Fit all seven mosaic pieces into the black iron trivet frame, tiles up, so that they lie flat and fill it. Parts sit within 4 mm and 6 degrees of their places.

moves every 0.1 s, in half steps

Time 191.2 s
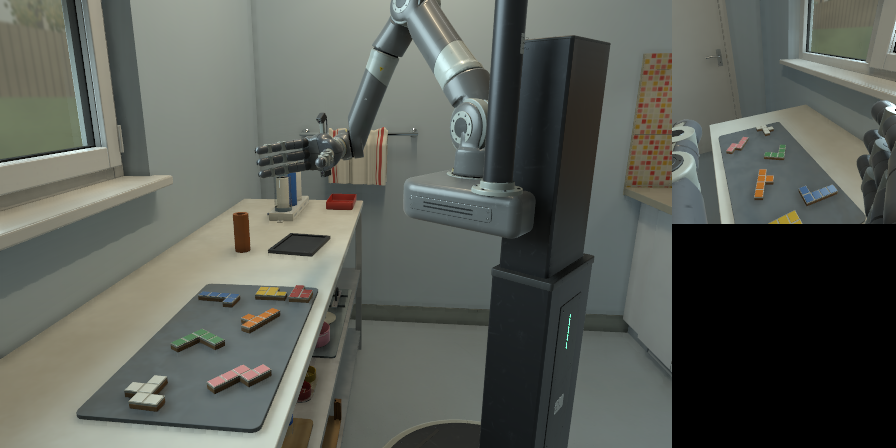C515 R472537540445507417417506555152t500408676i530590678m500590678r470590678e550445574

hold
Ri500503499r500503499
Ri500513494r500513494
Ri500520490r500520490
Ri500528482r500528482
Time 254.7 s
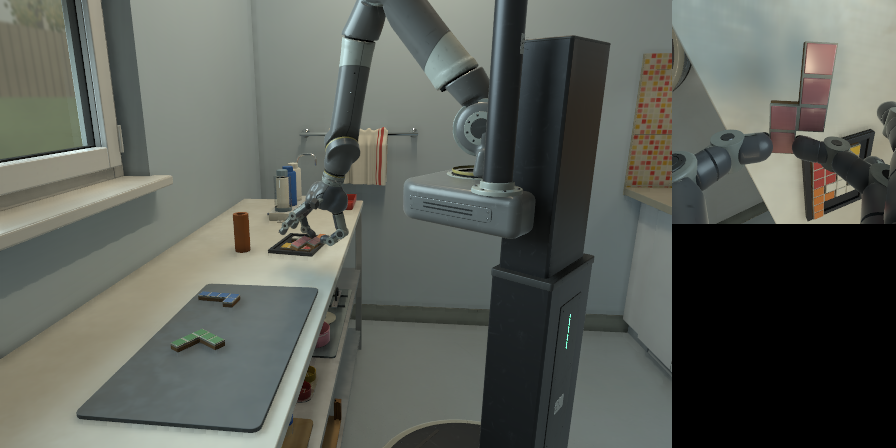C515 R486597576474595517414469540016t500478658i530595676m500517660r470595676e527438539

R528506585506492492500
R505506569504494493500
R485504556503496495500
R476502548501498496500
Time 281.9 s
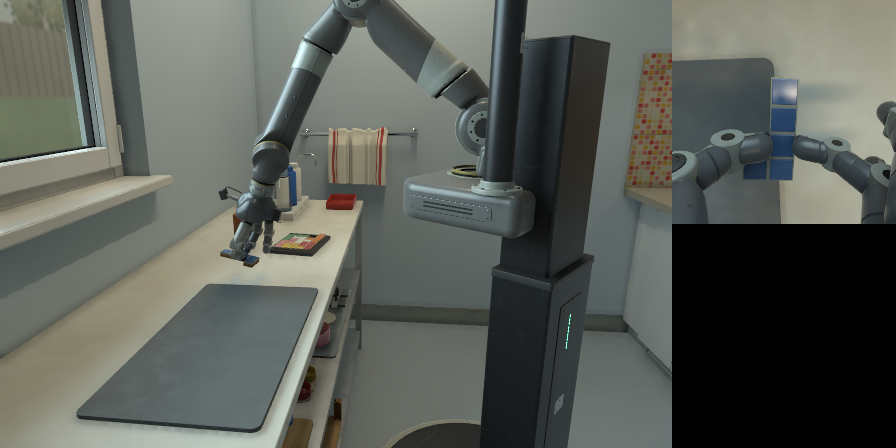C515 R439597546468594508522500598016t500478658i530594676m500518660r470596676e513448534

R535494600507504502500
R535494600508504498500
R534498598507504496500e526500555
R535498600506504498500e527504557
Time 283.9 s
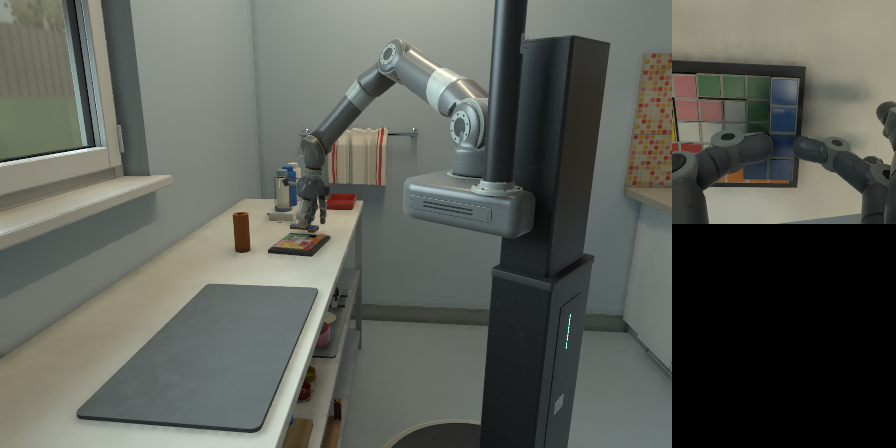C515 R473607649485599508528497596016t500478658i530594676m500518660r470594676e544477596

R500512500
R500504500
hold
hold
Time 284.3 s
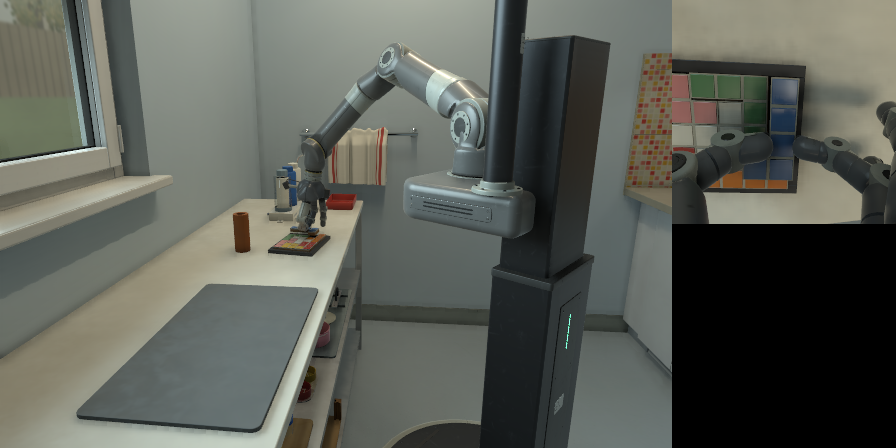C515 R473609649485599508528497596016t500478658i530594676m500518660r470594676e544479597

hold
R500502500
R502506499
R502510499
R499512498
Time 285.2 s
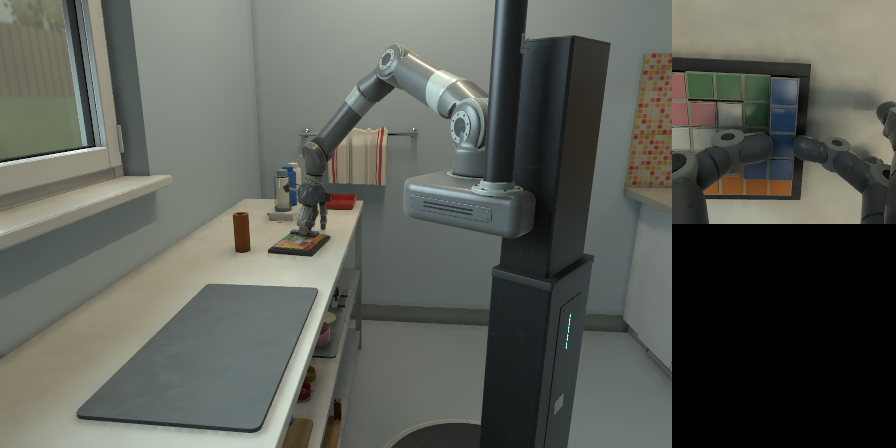C515 R473612648485599508529497596016t500478658i530594676m500518660r470594676e544480597

hold
R500502500
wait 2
Rt500507496m500489494
Rt500502499m500496498
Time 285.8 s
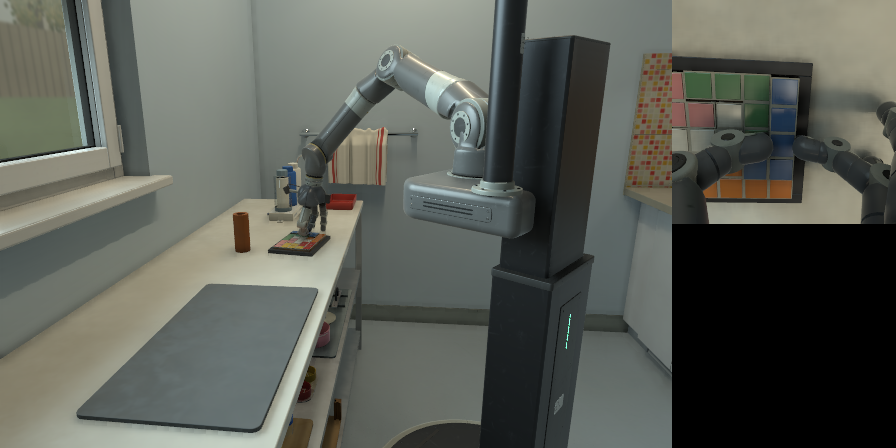C515 R473613648485599508528497596016t500478658i530594676m500518660r470594676e543480597

Rt500499500m500501500
Rt500498500m500502500
Rt500496500m500504500
hold
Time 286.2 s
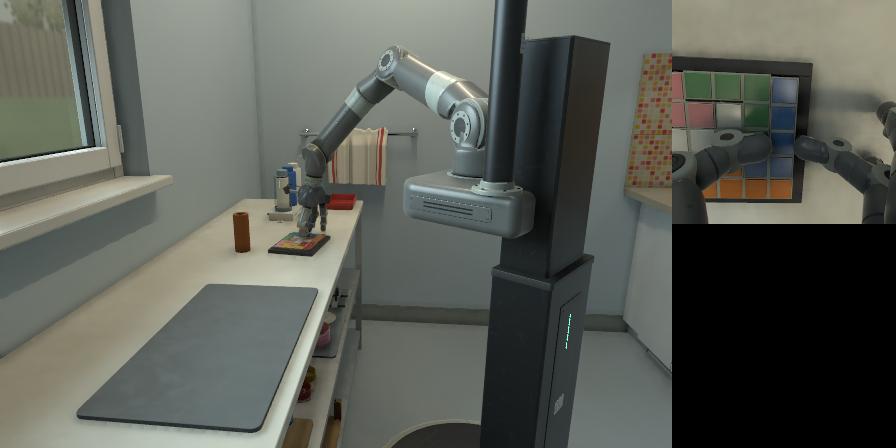C515 R473613648485599508528497596019t500477658i530594676m500519660r470594676e543481597

Ri500504498r500504498
Rt500498500
hold
hold
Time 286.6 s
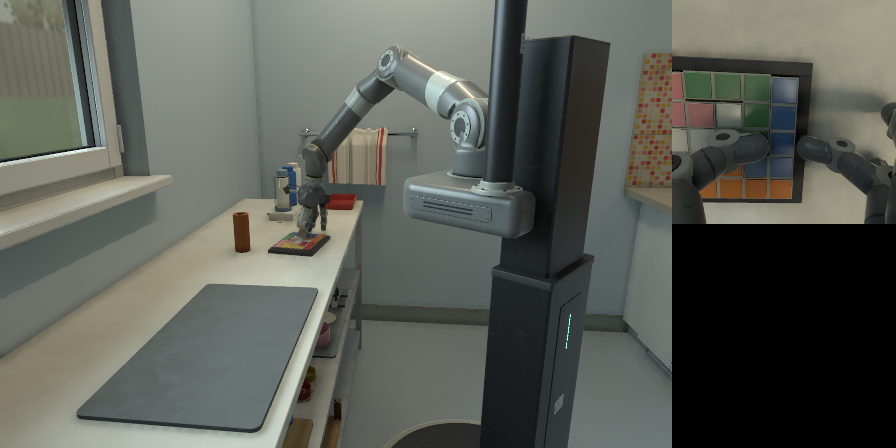C515 R473613648485599508528497596024t500474658i530598675m500522660r470597674e543481597

hold
R501468498
R503434495
R511414487507500502500t500501500i500513493r500513493
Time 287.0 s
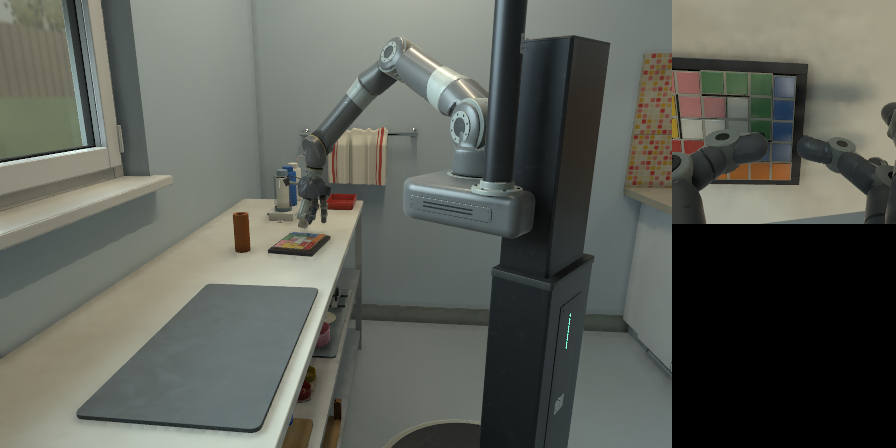C515 R474603647484598509529496596024t500474658i530598675m500522660r470598674e545475596

R516410477511500503500i500520488r500518490e528412459
R523408471514500504500t500502500i500519488r500516490e531406449
R526414466516502506500i500515489r500515489e528406438
R526426466516502506500i500509493
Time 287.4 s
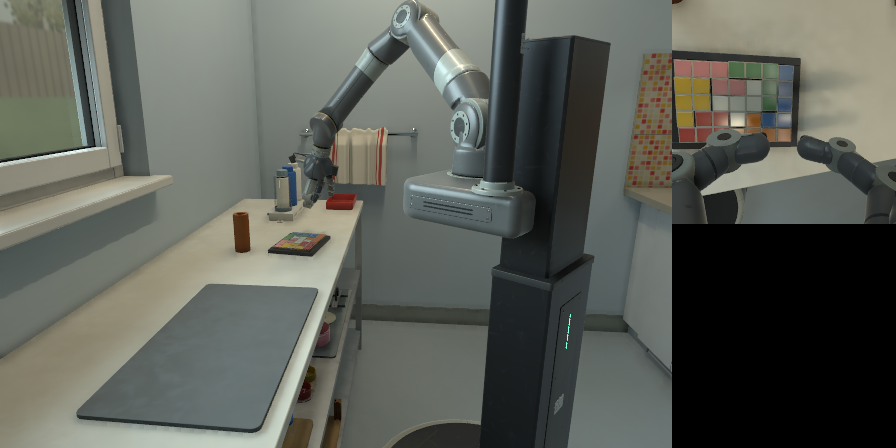C515 R479584640480596521530485594023t500476658i530620661m500522660r470618662e551454584

R524440466514500504500i500506495r500508494
R518460476511500503500
R512476484507502502500r500503498
R506490492502500501500i500501499
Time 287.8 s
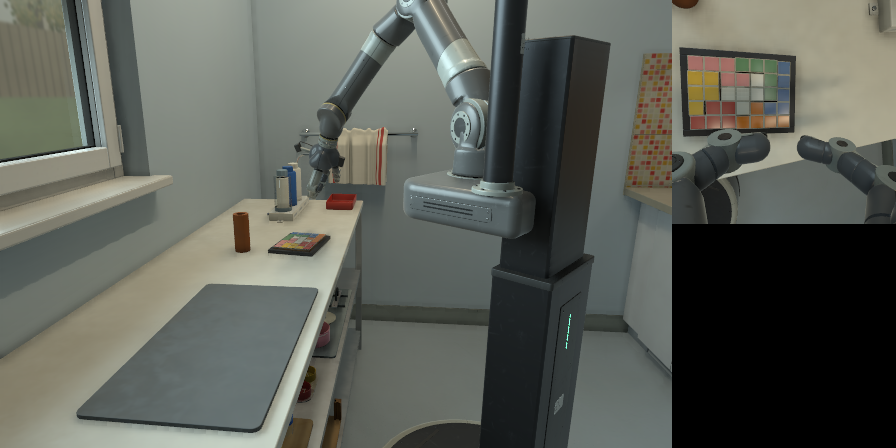C515 R482576636477593529531479593023t500476658i530624658m500522660r470625657e553443572

hold
R500500500500500500500
hold
R500500500
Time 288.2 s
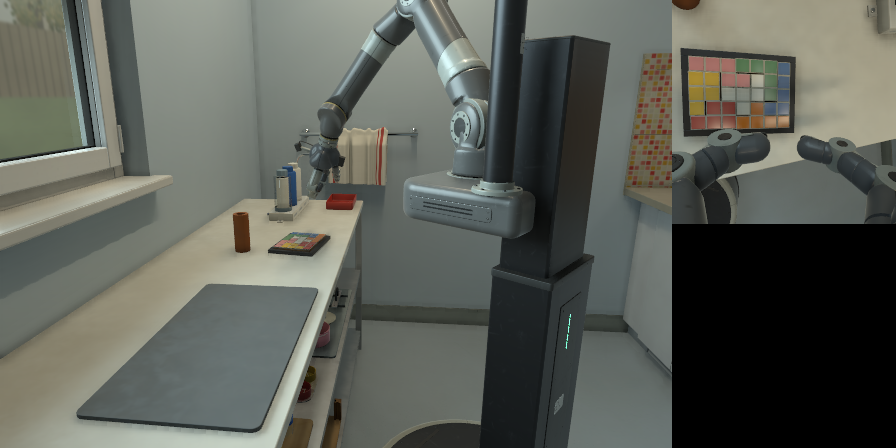C515 R482575636477593529531479593023t500476658i530625657m500522660r470625657e554442572

hold
hold
hold
hold
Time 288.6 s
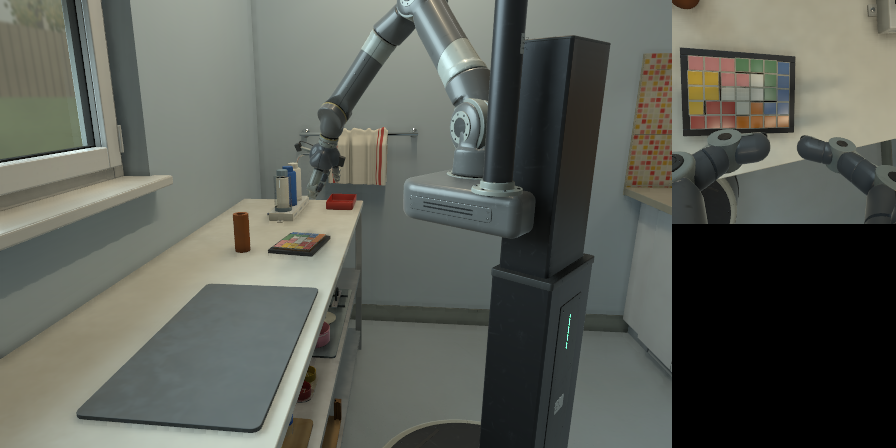C515 R482576636477593529531479593023t500476658i530625657m500522660r470625657e554442572

hold
hold
hold
hold
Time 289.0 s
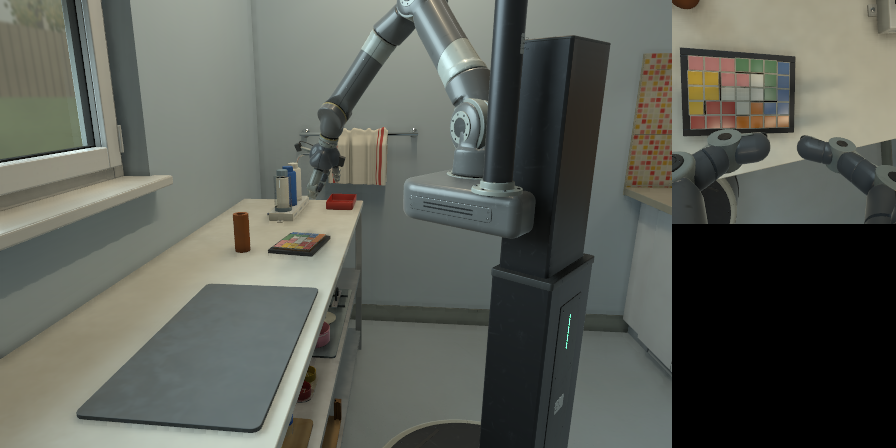C515 R482576636477593529531479593023t500476658i530625657m500522660r470625657e554442572

done
